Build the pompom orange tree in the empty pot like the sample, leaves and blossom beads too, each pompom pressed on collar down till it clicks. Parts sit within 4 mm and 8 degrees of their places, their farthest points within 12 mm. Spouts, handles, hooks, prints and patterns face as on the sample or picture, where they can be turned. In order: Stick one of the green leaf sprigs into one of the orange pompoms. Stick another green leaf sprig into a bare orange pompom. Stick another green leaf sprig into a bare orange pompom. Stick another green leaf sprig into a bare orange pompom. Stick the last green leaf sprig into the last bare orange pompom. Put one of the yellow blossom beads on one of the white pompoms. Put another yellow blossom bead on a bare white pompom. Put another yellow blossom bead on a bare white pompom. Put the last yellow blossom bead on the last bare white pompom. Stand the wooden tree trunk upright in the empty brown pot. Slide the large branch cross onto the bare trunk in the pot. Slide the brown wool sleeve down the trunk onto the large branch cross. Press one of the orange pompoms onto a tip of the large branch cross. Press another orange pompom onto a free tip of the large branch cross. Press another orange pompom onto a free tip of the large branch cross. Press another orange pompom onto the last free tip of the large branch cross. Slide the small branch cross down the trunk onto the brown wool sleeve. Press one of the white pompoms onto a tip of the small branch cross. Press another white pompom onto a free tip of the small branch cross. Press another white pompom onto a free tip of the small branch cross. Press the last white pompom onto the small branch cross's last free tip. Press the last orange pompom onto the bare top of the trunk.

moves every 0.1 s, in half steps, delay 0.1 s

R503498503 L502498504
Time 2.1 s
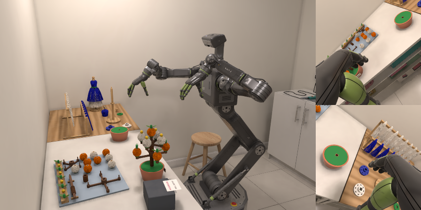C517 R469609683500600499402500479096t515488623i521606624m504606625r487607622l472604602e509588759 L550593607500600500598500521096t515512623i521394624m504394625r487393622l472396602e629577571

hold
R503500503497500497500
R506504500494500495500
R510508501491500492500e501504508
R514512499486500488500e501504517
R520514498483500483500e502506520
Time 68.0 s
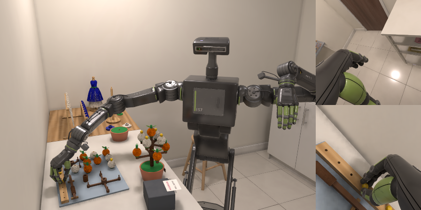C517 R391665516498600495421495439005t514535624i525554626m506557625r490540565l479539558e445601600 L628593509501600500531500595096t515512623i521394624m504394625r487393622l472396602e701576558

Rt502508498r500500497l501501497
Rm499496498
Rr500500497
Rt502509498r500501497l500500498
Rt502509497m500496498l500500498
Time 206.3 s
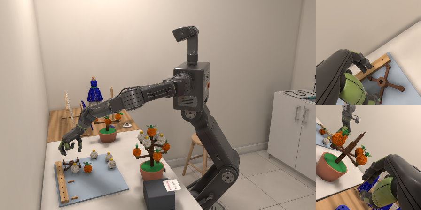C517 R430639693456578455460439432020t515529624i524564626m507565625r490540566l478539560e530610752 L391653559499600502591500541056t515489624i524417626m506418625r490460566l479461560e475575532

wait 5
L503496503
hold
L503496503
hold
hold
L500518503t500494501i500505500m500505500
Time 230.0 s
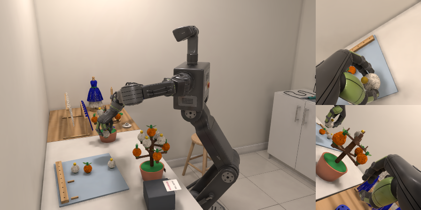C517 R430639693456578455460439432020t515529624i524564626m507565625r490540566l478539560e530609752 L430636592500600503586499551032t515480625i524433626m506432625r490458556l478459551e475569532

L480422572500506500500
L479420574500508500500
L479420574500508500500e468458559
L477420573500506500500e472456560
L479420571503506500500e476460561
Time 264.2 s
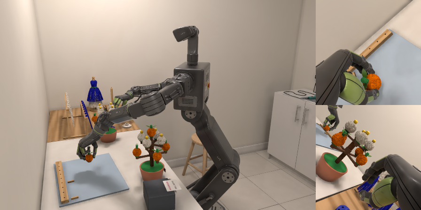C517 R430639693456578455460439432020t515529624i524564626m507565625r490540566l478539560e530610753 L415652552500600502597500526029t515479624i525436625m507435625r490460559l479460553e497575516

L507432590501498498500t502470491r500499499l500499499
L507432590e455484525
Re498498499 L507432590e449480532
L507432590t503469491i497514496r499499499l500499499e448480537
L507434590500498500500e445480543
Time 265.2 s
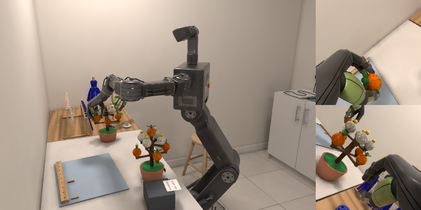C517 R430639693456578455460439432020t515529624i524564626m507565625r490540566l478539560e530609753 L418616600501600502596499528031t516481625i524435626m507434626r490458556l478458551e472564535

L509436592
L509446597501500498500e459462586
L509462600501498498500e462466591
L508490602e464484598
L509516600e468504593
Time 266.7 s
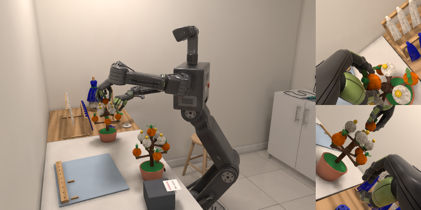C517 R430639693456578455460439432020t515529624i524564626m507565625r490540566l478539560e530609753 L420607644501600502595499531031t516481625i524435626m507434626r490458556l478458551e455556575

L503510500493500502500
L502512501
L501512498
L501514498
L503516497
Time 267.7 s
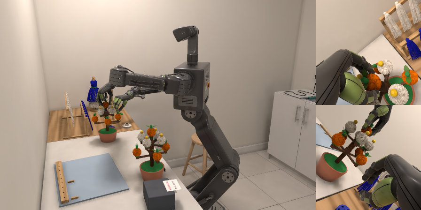C517 R430639693456578455460439432020t515529624i524564626m507565625r490540566l478539560e530609753 L420613645499600499595501531031t516481625i524435626m507434625r490458556l478458551e454559577

L501514496
L503504497
L503498497
hold
hold
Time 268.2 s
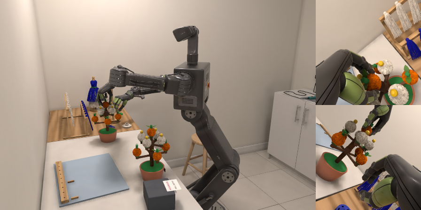C517 R430639693456578455460439432020t515529624i524564626m507565625r490540566l478539560e530609752 L420613645500600499595500531031t516481625i524435626m507434625r490458556l478458551e454559577

hold
L503508497t503464488i497518493m498518492r500499500
L501514496502502501500t503463487
L503522497m499519492
L503528497t503462487
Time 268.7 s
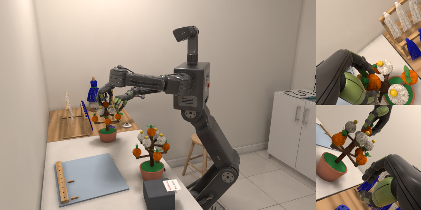C517 R430639693456578455460438432020t515529624i524564626m507565625r490540566l478539560e530609753 L420613645499600500595501531031t516481624i524436625m505435625r490457556l478458551e454559577

L503528497
L501526496
L501512496e500498503
L503500497e502490501
L503498497
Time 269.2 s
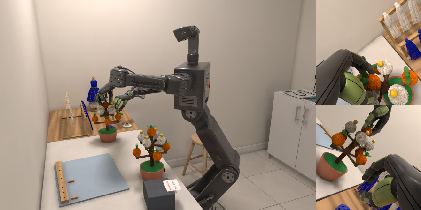C517 R430639693456578455460438432020t515529624i524564626m507565625r490540566l478539560e530610752 L420613645499600500595501530031t515481624i525436625m506435625r490457556l478458551e454559577

hold
hold
hold
hold
hold
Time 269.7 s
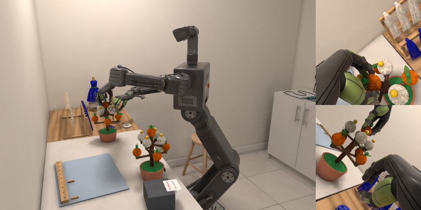C517 R430639693456578455460439432020t515529624i524564626m507565625r490540566l478539560e530609753 L420613645500600500595501530031t515481624i525436625m506435625r490457556l478458551e454558576

L501498498
L501494498
L501492498
hold
L503494500
L503494500
hold
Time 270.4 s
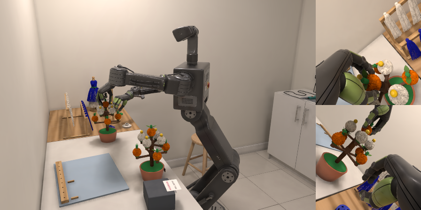C517 R430639693456578455460439432020t515529624i524564626m507565625r490540566l478539560e530609753 L420612645500600500595501530030t515481624i525436625m506435625r490457556l478458551e455558576

hold
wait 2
L503498497
L502498494
hold
hold
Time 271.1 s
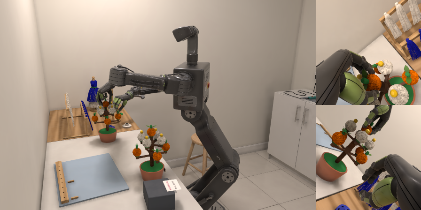C517 R430639693456578455460439432020t515529624i524564626m507565625r490540566l478539560e530609753 L420612644499600500595501530030t515481624i525436625m506435625r490457556l478458551e455558576

hold
L501502498
L501508498
L501514498
L504516498
L504508498
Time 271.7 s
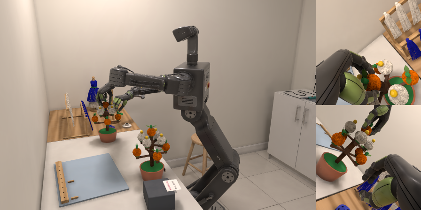C517 R430639693456578455460439432020t515529624i524564626m507565625r490540566l478539560e530609753 L420613644499600500595501530031t515481624i525436625m506435625r490457556l478458551e454559576

L503500497
L500500497
L501500498
hold
hold
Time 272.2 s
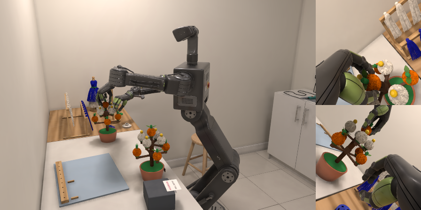C517 R430639693456578455460439432020t515529624i524564626m507565625r490540566l478539560e530609753 L420613644499600500595501530031t515481624i525436625m506435625r490457556l478458551e454559576

hold
hold
Rt500496500i500505500m500504500 L500498497t503469492i497514496m499515494
Rt500490500i500510500m500510500 L500496497501498498500t501488498i499505499m500506498
L500496497t500501500i500499500m500499500
R504498498 L501492498t500503500i500497500m500497500
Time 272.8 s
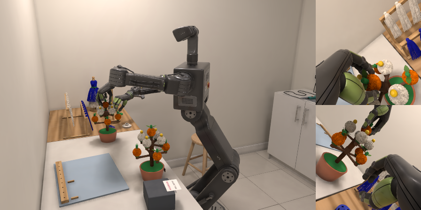C517 R430639693456578455460439432028t515525624i524568626m507569625r490540566l478539560e530609753 L420613644500600500595500531031t515482625i524436626m506435626r490457556l478458551e454559576

R513496500 L504474495t500504500i500495500m500495500
R526496504 L511456491500504500500t500512499i500482499m500482499r500502504l500500502
R539494507 L529454469500514500500t500520499i500473500m500476500r500501504l501502505
R546494508 L548460447499526502500t500514500m500479500r500503504l501503505e521480426
R546492508 L558464432500532503500i499488500r500501505l501502505e531484405
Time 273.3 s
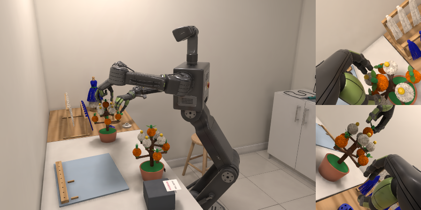C517 R436639695456578455460439432040t515519624i524574626m507575625r490540566l478539560e536608757 L424605640500600500597500524070t515498624i525412626m506413626r490459560l478459554e457554567

R542494507 L561468429500532500500t499500500r500501505l500500503
R532494506 L561468431500532500500t500499500r500499503l500500502
R523498504 L559470434500532500500r500500502l500500502
R513498500 L548474447498526499500r500500502
L537480460498520499500
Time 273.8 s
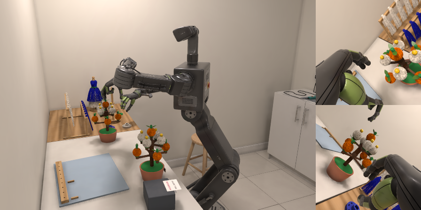C517 R444638696456578456460439432040t515519624i524574626m507575625r490540566l478539560e543607760 L439598624499600500600501497079t515501624i524406626m506406626r490460565l478461558e466554546

L521490478
hold
L500498500500500500500
R502498501
L503498500
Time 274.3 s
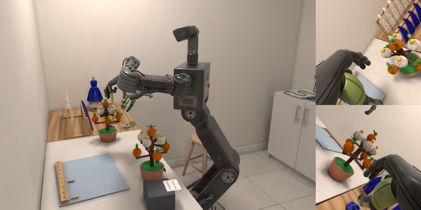C517 R444638696456578455460439432040t515519624i524574626m507575625r490540566l478539560e543607760 L443595618499600500599501488079t515501624i524406626m506406626r490460566l478461559e471555539

hold
hold
R503498500
hold
hold
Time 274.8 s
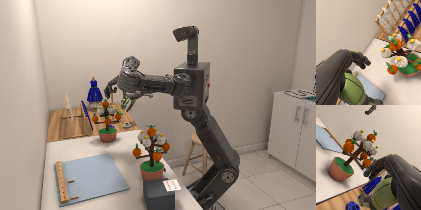C517 R445638696456578455460439432040t515519624i524574626m507575625r490540566l478539560e543607760 L443595618499600500599501488079t515501624i524406626m506406626r490460566l478461559e471555539

hold
hold
hold
hold
hold
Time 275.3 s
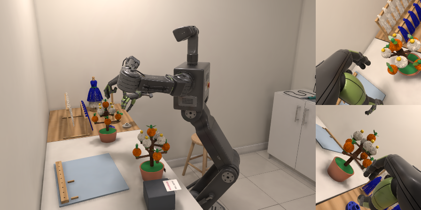C517 R445638696456578455460439432040t515519624i524574626m507575625r490540566l478539560e543607760 L443595618499600500599501488079t515501624i524406626m506406626r490460566l478461559e471555539

done
